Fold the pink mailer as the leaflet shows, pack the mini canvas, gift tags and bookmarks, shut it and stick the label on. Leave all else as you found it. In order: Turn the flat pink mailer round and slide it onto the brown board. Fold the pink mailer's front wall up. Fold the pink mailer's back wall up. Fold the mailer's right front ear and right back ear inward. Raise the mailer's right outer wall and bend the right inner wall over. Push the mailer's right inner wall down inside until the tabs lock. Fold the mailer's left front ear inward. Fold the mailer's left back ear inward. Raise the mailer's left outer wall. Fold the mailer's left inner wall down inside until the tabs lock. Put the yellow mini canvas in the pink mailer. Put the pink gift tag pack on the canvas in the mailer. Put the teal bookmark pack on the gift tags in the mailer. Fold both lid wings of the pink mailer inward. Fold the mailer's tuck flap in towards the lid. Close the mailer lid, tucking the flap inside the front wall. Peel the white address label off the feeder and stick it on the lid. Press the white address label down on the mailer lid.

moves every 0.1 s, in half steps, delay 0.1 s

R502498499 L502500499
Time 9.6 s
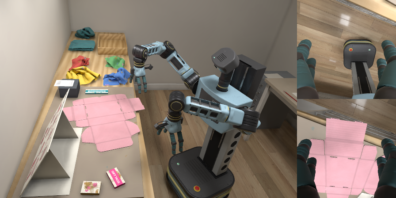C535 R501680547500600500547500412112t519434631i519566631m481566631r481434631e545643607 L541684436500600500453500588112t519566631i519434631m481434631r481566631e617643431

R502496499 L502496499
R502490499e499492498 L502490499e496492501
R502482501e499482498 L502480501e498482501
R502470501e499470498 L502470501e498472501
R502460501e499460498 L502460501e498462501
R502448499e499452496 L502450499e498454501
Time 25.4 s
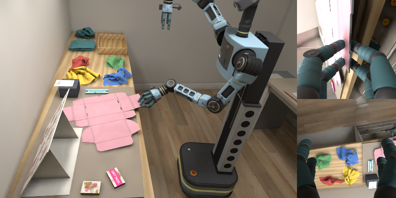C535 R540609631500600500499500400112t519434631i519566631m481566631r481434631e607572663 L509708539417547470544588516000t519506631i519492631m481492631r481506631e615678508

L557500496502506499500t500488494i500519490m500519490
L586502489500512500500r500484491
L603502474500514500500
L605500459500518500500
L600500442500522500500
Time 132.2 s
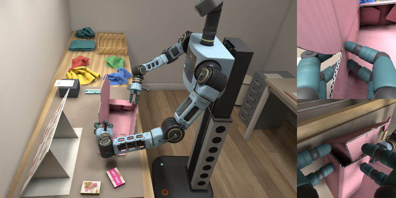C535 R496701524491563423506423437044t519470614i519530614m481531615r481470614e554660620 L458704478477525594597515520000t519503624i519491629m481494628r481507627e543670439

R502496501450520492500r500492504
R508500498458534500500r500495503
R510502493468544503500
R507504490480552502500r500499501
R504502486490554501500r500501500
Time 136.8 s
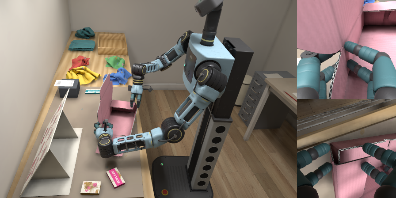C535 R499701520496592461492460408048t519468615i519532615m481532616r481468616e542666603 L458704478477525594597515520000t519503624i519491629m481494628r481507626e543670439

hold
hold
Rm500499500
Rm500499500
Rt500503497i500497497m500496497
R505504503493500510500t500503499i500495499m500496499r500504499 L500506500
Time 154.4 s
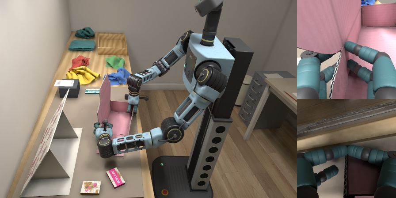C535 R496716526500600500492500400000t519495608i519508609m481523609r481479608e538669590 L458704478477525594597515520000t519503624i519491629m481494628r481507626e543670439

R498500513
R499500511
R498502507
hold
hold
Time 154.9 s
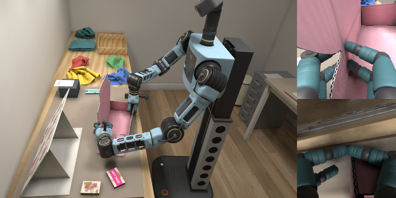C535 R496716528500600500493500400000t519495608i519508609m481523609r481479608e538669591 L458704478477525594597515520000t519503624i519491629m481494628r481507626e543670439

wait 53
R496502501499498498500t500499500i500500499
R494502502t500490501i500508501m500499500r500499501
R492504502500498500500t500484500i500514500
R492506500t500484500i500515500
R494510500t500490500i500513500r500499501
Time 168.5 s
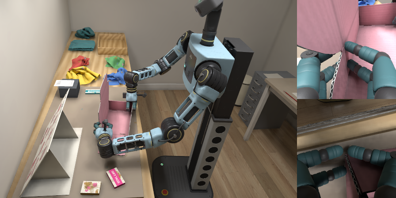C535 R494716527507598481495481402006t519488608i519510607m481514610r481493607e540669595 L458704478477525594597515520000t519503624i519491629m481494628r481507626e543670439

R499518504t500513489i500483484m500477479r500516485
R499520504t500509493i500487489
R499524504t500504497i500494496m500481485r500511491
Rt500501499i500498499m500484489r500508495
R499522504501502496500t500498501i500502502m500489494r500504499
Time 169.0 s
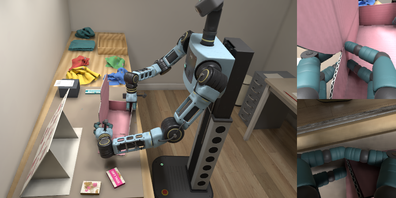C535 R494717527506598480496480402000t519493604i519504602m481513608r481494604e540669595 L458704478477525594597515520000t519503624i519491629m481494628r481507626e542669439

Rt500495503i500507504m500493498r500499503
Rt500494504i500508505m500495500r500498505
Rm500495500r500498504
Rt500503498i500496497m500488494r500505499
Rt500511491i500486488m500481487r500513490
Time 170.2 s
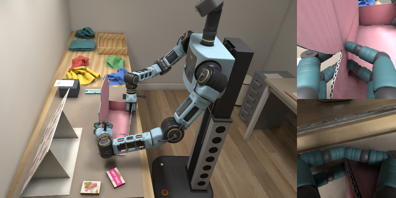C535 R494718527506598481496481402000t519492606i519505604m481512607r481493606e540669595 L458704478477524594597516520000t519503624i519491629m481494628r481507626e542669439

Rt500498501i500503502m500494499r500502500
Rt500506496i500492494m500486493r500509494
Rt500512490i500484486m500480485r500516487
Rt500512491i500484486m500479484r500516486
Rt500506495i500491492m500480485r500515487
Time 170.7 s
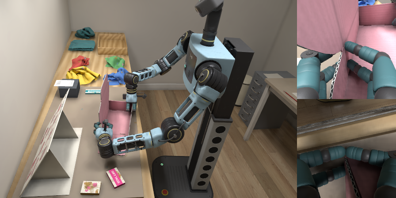C535 R494718527506598480496481402000t519493604i519504602m481512607r481493606e540669595 L458704478477524594597516520000t519503624i519491629m481494628r481507626e542669439

Rt500503498i500496497m500483490r500511492
Rt500499500i500500501m500487494r500508495
Rt500496502i500504503m500492498r500504499
Rt500494504i500508505m500496501r500499502
hold
Rt500502499i500499499m500490496r500505497
Rt500509493i500488490m500483489r500513490
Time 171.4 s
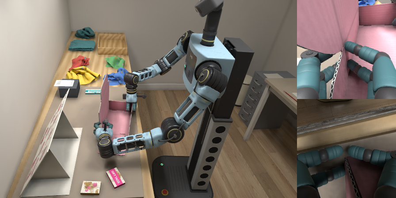C535 R494718527506598481496481402007t519488608i519510607m481513607r481492606e540669595 L458704478477524594597516520000t519503624i519491629m481494628r481507626e542669439

Rt500513489i500483484m500479484r500517486
Rt500509492i500487488
Rt500505496i500493495m500481487r500514489
Rt500502499i500497499m500485492r500510493
Rt500498501i500502502m500489496r500506497
Rt500495503i500506504m500493499r500502500
Rt500494503i500508504m500496501r500499502
Rt500497502i500505503m500495500r500501501
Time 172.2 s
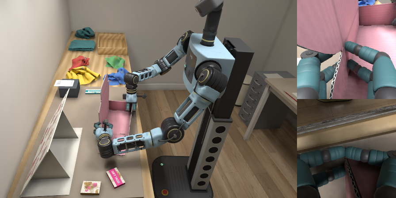C535 R494718527506598481496481402000t519490606i519507605m481512607r481492606e540669595 L458704478477524594597516520000t519503624i519491629m481494628r481507626e542669439

Rt500505497i500494496m500487494r500509495
Rt500511491i500485487m500480486r500515487
Rt500512490i500484485m500479484r500516485
Rt500507495i500490492m500480485r500515487
Rt500503498i500496497m500483490r500511491
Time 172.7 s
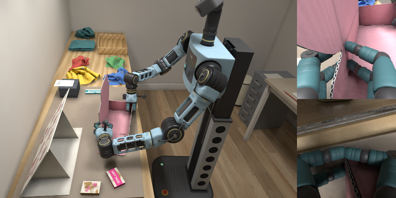C535 R494718527507598481496481402000t519493605i519504603m481512606r481493606e540669595 L458704478477524594597516520000t519503624i519491629m481494628r481507626e542669439

Rt500499500i500500501m500487494r500508495
Rt500496502i500504503m500492498r500503499
Rt500494504i500508505m500496501r500499502
Ri500508504
Rt500502499i500499499m500490496r500506497
Rt500509493i500488490m500483489r500513490
Rt500513489i500483484m500479484r500517485
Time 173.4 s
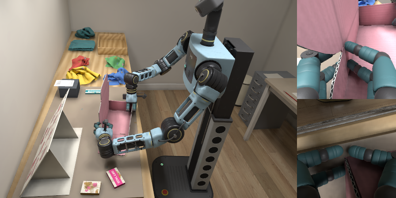C535 R494718527506598481496481402004t519489607i519509606m481512606r481492606e540669595 L458704478477524594597516520000t519503624i519491629m481494628r481507626e542669439

Rt500509493i500487489
Rt500505497i500493496m500482488r500513489
Rt500501499i500498499m500485492r500510493
Rt500498501i500502502m500489496r500506497
Rt500495503i500506504m500494500r500501500
Rt500494504i500508505m500496502r500499502
Rt500497502i500504503m500494500r500502500
Rt500505496i500493495m500486493r500510494
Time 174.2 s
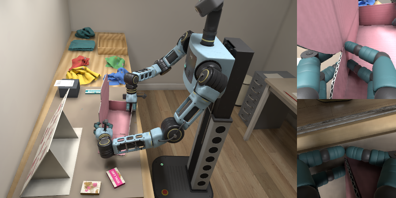C535 R494718527506598481496481402005t519488608i519509606m481512607r481492607e540669595 L458704478477524594597516520000t519503624i519491629m481494628r481507626e542669439

Rt500512490i500485486m500480486r500516486
Rt500512490i500484485m500479484r500517485
Rt500507495i500491492m500480485r500515486
Rt500503498i500496497m500484490r500512491
Rt500499500i500500501m500487494r500508495
Rt500496502i500504503m500492498r500503498
Rt500494504i500508505m500496501r500499501
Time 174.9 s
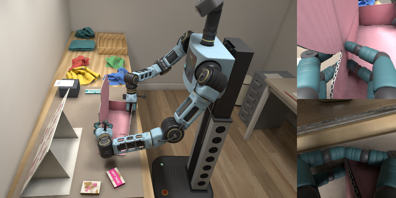C535 R494718527506598480496481402000t519492605i519505603m481512607r481493606e540669595 L458704478477524594597516520000t519503624i519491629m481494628r481507626e542669439

hold
R498516507t500502499i500498498m500489496r500507496
R498520507t500510492i500488489m500482488r500514489
R500524506t500513489i500483485m500479484r500517485
R500526506t500509493i500488490
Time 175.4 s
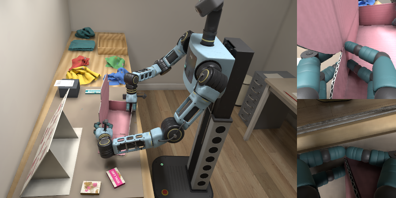C535 R494718527506598480496481402000t519493604i519504602m481512606r481493606e540669595 L458704478477524594597516520000t519503624i519491629m481494628r481507626e542669439

R500528506t500504497i500494496m500483489r500513490
Rt500501499i500498499m500487494r500509494
Rt500498501i500503502m500491498r500505498
Rt500495503i500507505m500495502r500501502
Rt500494503i500508505m500497503r500499503
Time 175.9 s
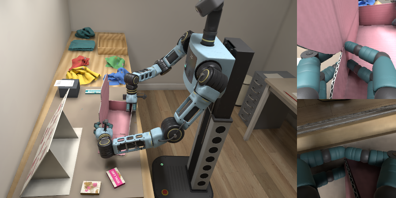C535 R494718526506598480496481402000t519492605i519505603m481512604r481492605e541669595 L458704478477524594597516520000t519503624i519491629m481494628r481507626e542669439

Rt500498501i500503502m500494501r500502501
Rt500505497i500492494m500486496r500510496
Rt500510492i500484485m500481489r500516489
R500522506t500509493i500486488m500481490r500515490
R499508504496502493500t500504498i500494497m500484494r500511494
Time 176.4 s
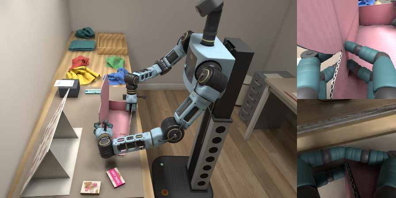C535 R494718526505598480496481402000t519493604i519504601m481512604r481493604e541669595 L458704478477524594597516520000t519503624i519491629m481494628r481507626e542669439

R499494504490502495500t500503499i500497500m500487496r500509496
R499494504t500502500i500498501m500488497r500508497
Rt500502500i500498500m500490496r500507496
Rt500501500i500499500m500490495r500507496
Ri500499500m500491495r500506496
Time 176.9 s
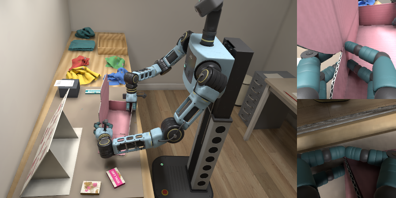C535 R494717526507597477495477403000t519493606i519505604m481512608r481491607e541669596 L458704478477525594597515520000t519503624i519491629m481494628r481507626e543670439

R498502501500500500500t500498501i500504502m500495498r500502499 L498502501500500500500
Rt500497502i500505503m500497499r500501500
Rr500501500 L498502501
hold
Ri500501501
Rt500502499i500498499m500494497r500504498
R501500502495502497500t500504497i500495497m500491495r500507496
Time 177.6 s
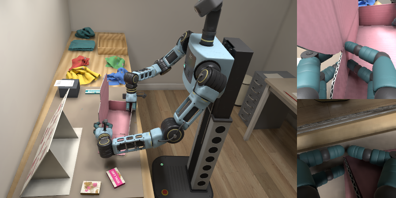C535 R494717526506597478496478403003t519490608i519509607m481512609r481490608e541669596 L458704478477525594597515520000t519503624i519491629m481495628r481507627e543670439

R504498505486502496500i500494497
R504498505482502495500
R504498505479502498500t500501500i500498499r500506496
R504502505481502499500t500498502i500503502m500497498r500501499
R504508505
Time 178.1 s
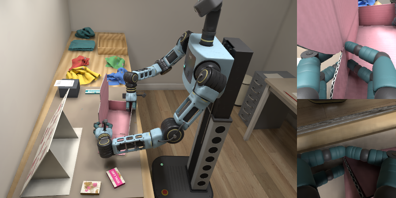C535 R494717526508595471495471404000t519492606i519505605m481511609r481490608e543670597 L458704478477525594597515520000t519503624i519491629m481495628r481507627e543670439

R504512505
R504518507493502498500t500501500i500500501m500496497r500504498
R504522507i500499500r500505498
R504526507m500496497
R504526507
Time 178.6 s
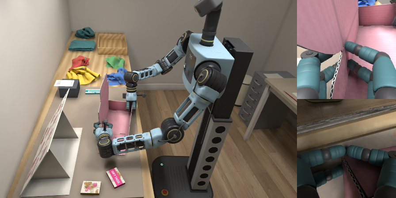C535 R494717526507595468495468405000t519492608i519507607m481511609r481489608e544670598 L458704478477524594597515520000t519503624i519491629m481495628r481507627e543670439

R504526507
hold
hold
R504526507r500504500
R504528505493502496500i500499499m500496498r500505500
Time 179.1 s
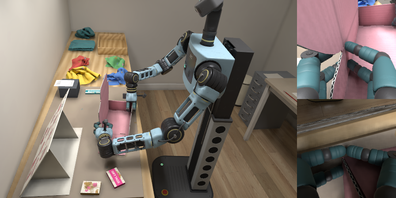C535 R494717526506595469496469405000t519492608i519507607m481510608r481489607e544670598 L458704478477524594597515520000t519503624i519491629m481495628r481507627e543670439

R503530503494502495500t500501499m500496497r500505499
R503530503494500495500i500498498m500495497r500506499
Ri500498498m500494497r500506499
Rt500501499i500497498r500507499
R503528503
Rt500499501i500502501m500498500r500503502
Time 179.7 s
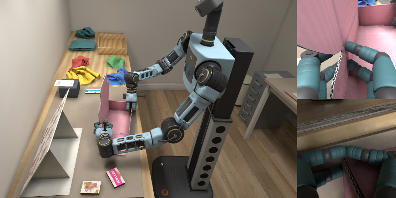C535 R494718526505595470496470405000t519492607i519506606m481510607r481489606e543670598 L458704478477525594597515520000t519503624i519491629m481495628r481507627e543670439

Rt500498501i500503502r500502502
hold
Rt500501500i500499500m500496499r500505501
Rt500503498i500496497m500494497r500507499
hold
R503524503
R501512504t500499500i500500499m500496499r500504501 L498506501
R502498506496502495500t500493502i500507502m500503501r500497503 L498510501
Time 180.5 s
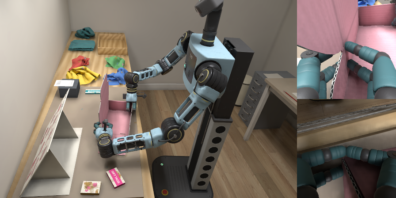C535 R494718526505595470496470405000t519493607i519506606m481510607r481489605e543670597 L458704478477525594597515520000t519503624i519491629m481495628r481507627e543670439

R502488506510500497500t500490502i500511503m500507502r500494503 L498512501
R499482504524498503500t500491502i500511503m500508501r500493503 L498514501
R497478503538498508500t500491501i500511502m500511500r500490502
R496472499542498509500i500508501 L500514500
R494454500538498508500t500494500i500507500r500493500
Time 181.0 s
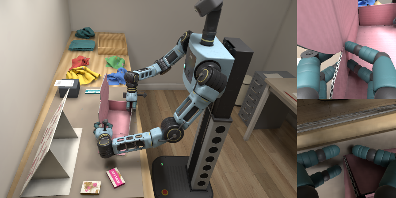C535 R494715527504598482497482402019t519482609i519517609m481518609r481483609e540669595 L458704478477524594597515520000t519503624i519491629m481495628r481507627e542670439

R494434500526498505500m500503500
R496414501r500498500e457470494
R496410501i500501500e452458508
R490430501e455458511
R477456500e460462507
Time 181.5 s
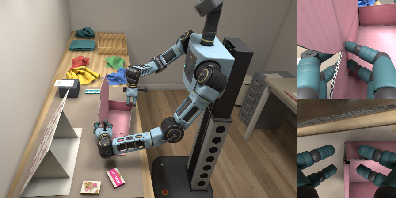C535 R494702527500600499498499400031t519476609i519523609m481524609r481476609e531664591 L458704478477524594597515520000t519503624i519491629m481495628r481507627e542670439

R450484500e459458502
R425504501r500501500e458458491
R417522501t500503498i500495498m500495498r500505497
R425540501t500505500i500495500m500495500r500505500
R448556501r500505500
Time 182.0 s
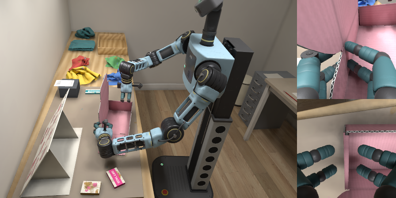C535 R484698527501600500498500400030t519477609i519523609m481523609r481477609e523656591 L458704478477524594597515520000t519503624i519491629m481495628r481507627e542670439

R467564501t500504501i500496501m500496501r500504501
R482548501t500504501i500496501m500496501r500504501
R492528500t500505500i500495500m500495500r500505500
Rt500505500i500495500m500495500r500505500
Rt500505500i500495500m500495500r500505500
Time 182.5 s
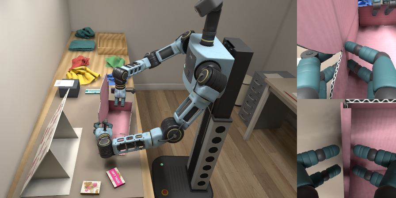C535 R476707528501600499498499400015t519485609i519515609m481516609r481485609e522656588 L458704478477524594597515520000t519503624i519491629m481495628r481507627e542670439

Rt500505500i500495500m500495500r500505500
Rt500505500i500495500m500495500r500505500
Rt500501500i500499500m500499500r500501500 L500514500
Rt500505495i500491493m500492493r500509493
Rt500510491i500484486m500484486r500516486
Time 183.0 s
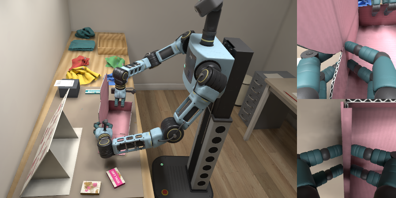C535 R476707528501600499498499400006t519489610i519512610m481512610r481489610e522656588 L458704478477524594597515520000t519503624i519491629m481495628r481507627e542670439

Rt500513488i500480481m500481481r500519481
Rm500482484r500518483
Rt500511490i500482483
Rt500511491
hold
R500504500
R500510500
R500514500
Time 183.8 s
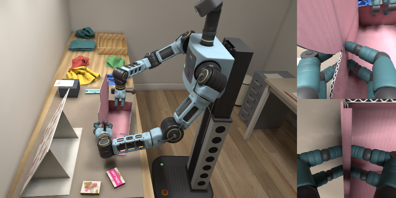C535 R476708528501600499498499400003t519491607i519510608m481510607r481491608e522656588 L458704478477524594597515520000t519503624i519491629m481495628r481507627e542670439

R498516501
R498516501
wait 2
Lt500489494i500531478m500526483r500472482
Lt500503504i500517492m500514493r500486495
Lt500540511i500477507m500473508r500526509
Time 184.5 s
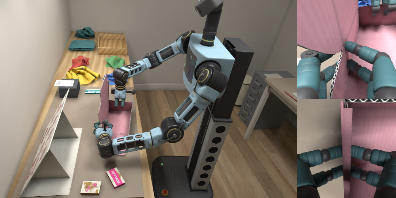C535 R476708528500600499498499400003t519491607i519509607m481509607r481491607e523656588 L458704478477524594597515520000t519503624i519491629m481494628r481507627e542669439

Lt500571501i500436499m500433500r500566501
Lt500582485i500423489m500415486r500577491
Li500438484m500437484r500562484
Lt499525485i500466484m500467484
Lt499509492i500480486m500483487r500520486
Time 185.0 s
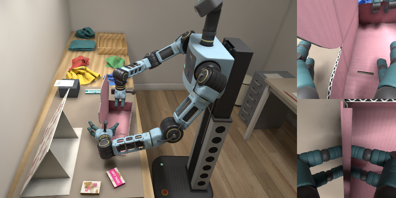C535 R476708527500600499498499400003t519491607i519509607m481509607r481491607e523657588 L458706478477524594597515520112t519589618i519420624m481418623r481580624e542670439

hold
L499500490i500496496m500494494r500504496
L498498451t500498502i500505504m500503502r500495504
L498498407t500495504i500504503m500504503r500496503
L502498379498500499500i500506505m500507506r500495504
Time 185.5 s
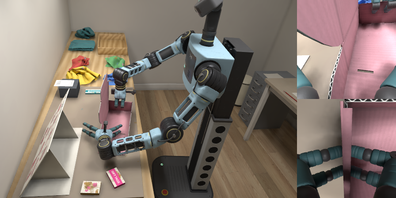C535 R476708527500600499498499400003t519491607i519509607m481509607r481491607e523656588 L458706476477524594597515520112t518594614i519409615m481407614r481591616e542669438

L510498378493504496500t500488509i500519512m500520513r500482512
L523502408478510490500t500499500i500502502m500503502r500499501
L534508440462516484500t500492505i500514508m500514508r500486508
L544512466453520481500t500505496i500492494m500493494r500509493
L552516479448520480500i500492493m500492494
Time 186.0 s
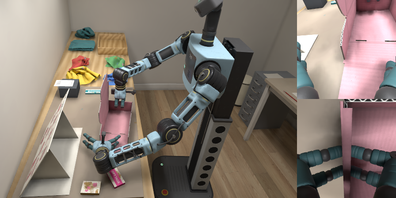C535 R476708527500600499498499400003t519491607i519509607m481509607r481491607e523656588 L462706454484538591599512512112t518584621i519421625m481421624r481579625e540663427

L552518485448520480500r500510492
L550518492449516482500
L542518500449512488500
L535516513452506493500
L524512533460502499500
